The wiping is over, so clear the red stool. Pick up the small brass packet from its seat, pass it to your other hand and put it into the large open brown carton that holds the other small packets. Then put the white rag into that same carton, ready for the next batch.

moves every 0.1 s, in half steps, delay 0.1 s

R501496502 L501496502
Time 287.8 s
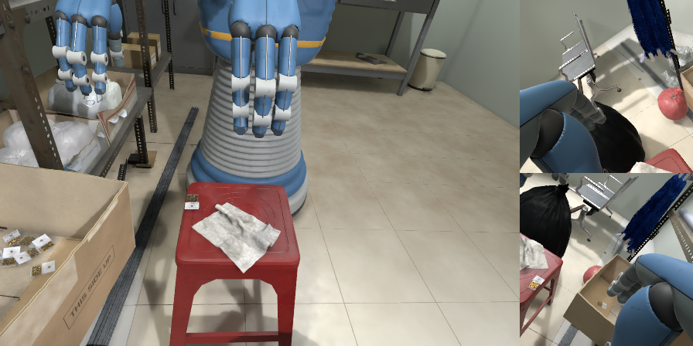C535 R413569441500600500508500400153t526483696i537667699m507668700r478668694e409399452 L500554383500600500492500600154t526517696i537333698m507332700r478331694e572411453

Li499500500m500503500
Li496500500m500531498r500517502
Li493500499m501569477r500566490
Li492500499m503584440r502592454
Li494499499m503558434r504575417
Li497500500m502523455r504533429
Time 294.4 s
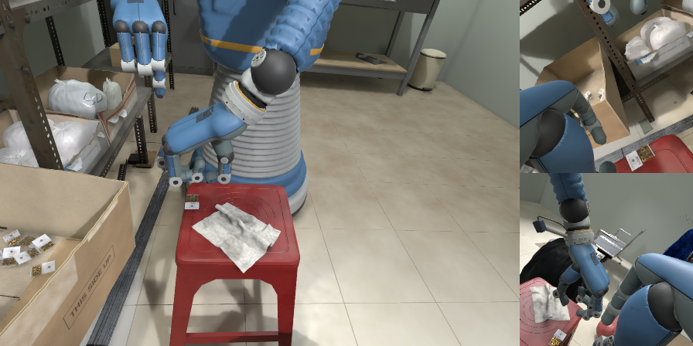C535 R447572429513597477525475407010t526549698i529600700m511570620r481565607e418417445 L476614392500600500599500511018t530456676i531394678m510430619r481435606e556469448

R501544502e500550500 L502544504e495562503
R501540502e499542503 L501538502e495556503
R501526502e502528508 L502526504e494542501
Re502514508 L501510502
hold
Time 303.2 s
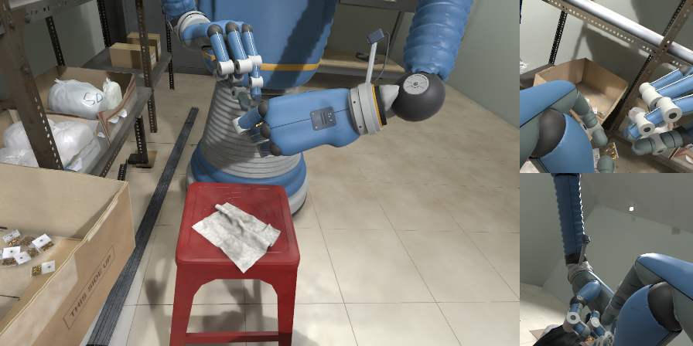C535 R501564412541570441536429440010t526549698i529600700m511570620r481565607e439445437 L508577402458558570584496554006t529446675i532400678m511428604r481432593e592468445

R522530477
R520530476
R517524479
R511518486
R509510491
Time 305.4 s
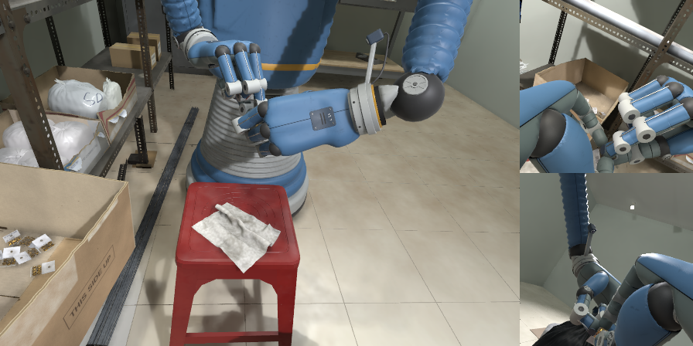C535 R506571406541570441536429440000t527558698i530588700m510570618r481565605e441450436 L508577403458558569584496554006t529447676i532401678m511429608r481433596e592468445

Rm500499495r500500495 Lt501497498i500501499m500500499r500500499
Ri501491497m500500495r500500495 Li500502499m500500498
Rt500505499m501500495r500501495 Lt501496498m500500497r500499498
Rm501500495r500501496 Lr500499498
Rm500500495r500501496 Li500501500
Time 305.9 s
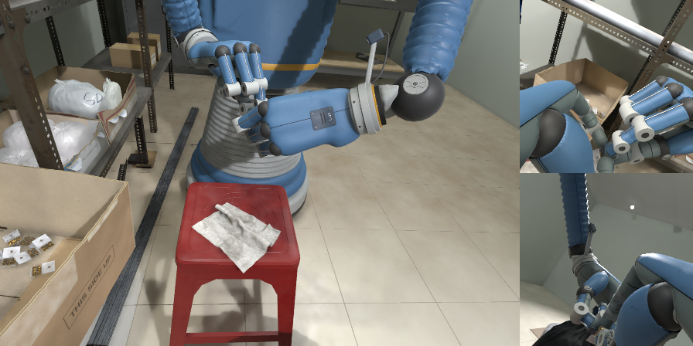C535 R506571406541570441536429440000t527560697i530588700m511570610r481566597e441450436 L508577402458558569584496554006t529447676i532401678m511429605r481432594e592468445

Rt501506498m500500495r500501496 L501496502t501497499
Rm500500495r500501496 Lt500499500r500500501
Lt500501500i500499500
Rm500502497r500502497 Lt500502500i500497500
Lt500503500i499496500
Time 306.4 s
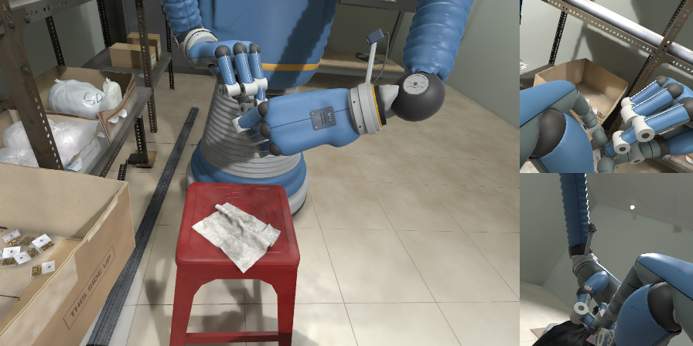C535 R506571406541570441536429440000t527559697i530587700m511570603r481568591e441450436 L508577402458558569584496554009t528449677i532400678m511429605r481432594e592468445

Lt500504500i499495500
Lt501514501i498489502m500501507r500502505
Lt500517508i497488509m500500509r500502508
Lt498512509i498492508m500500510r500501508
Li498494507m500500507r500501506
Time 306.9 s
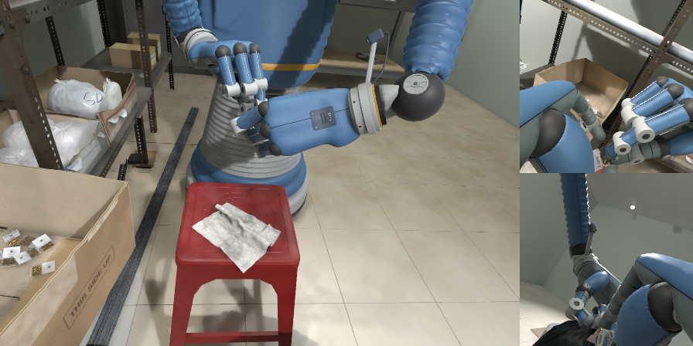C535 R506572406541570442536429440000t526559697i530587699m511572602r481569590e441450436 L508577402458558569584496554033t528467684i529385686m511430614r481434602e592468445

Lt498502503r500501504
Lt500502502m500500503
hold
Lt500499500r500500501
Lt501500500
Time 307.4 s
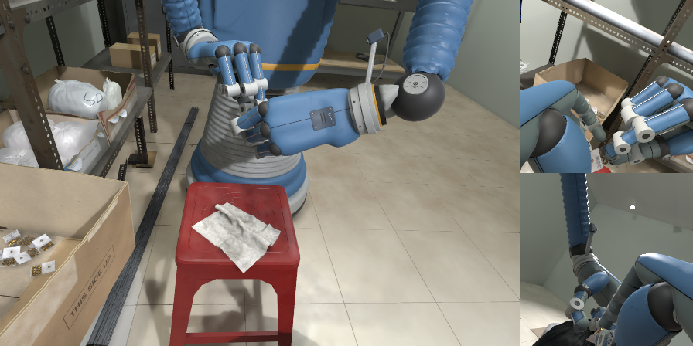C535 R506572406541570441536429440000t526559697i530587699m511572602r481569590e441450436 L508577402458558570584496554037t527468687i528382689m511430620r482435606e592468445

R499496503
R499494503
R495490509 L503496501
R491482513
R480470524500502500500 L506498495
R468458530502502499500 L510500489
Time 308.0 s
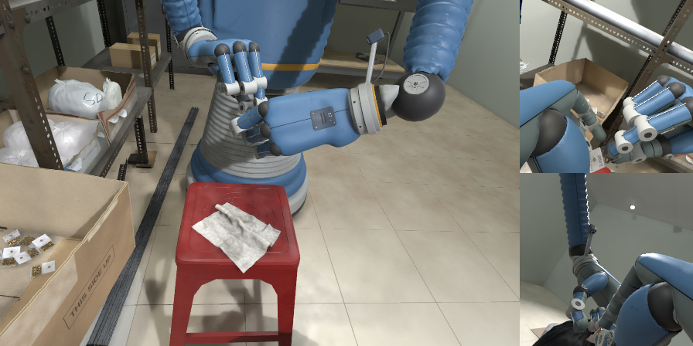C535 R505570407541570441536429440000t526559697i530587699m511572602r481569590e441449436 L508577402458558569584496554037t528468687i528382689m511430620r482435607e592469445

R443458524510506502500 L521502479
R420466508518510505500 L533502471
R399488476528518507500 L553494467
R389508450535522508500 L572484469
R384524430540526510500t501508498i501493498 L589470479e527514505
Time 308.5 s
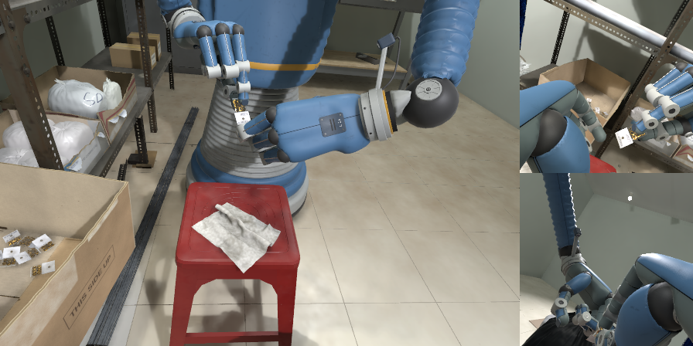C535 R491565409535576446533436431000t526559697i530587699m511572602r481569590e431435440 L514577397458558570584496554037t528468687i528382689m511430620r482435607e593474445

R383530424541528512500 L601458489
R385532423542528514500 L607448497
R383532424542530514500 L609444502
R385532423542530514500 L610442504
R385530423542530514500 L610442504
